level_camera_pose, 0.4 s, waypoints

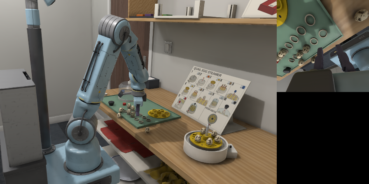R 12 441 1085, 0 100 0, 5 0 -100, 32. Base. Camera 514, 1 30 96, 100 -4 0
R503610521500600500505500400032 B500500500

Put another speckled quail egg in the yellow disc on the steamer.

R476614540500600500539500408032
